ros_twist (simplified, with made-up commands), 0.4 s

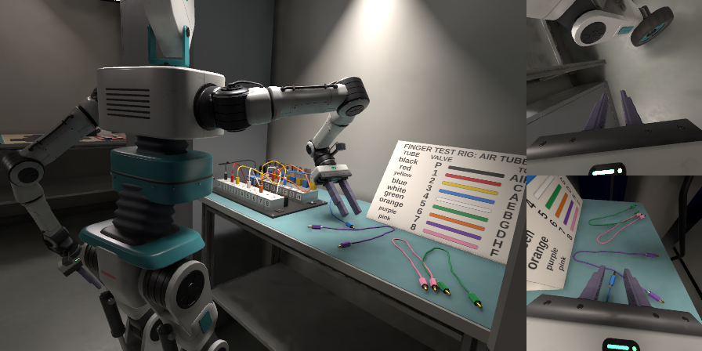R 380 -463 902, -36 -64 -68, -87 49 0, 44. L 64 372 513, 49 -19 -85, -77 36 -52, 30. Base. Camera -566 -693 1207, 84 49 -21, 52 -86 5

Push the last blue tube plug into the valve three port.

right_twist: {linear: {x: 0.012, y: 0.014, z: -0.077}, angular: {x: 0.00, y: -0.01, z: -0.07}}
right_gripper: {position: 0.025}
left_twist: {linear: {x: 0.000, y: 0.000, z: 0.000}, angular: {x: 0.00, y: 0.00, z: 0.00}}
left_gripper: {position: 0.030}
cmd_vel: {linear: {x: 0.000, y: 0.000}, angular: {z: 0.000}}
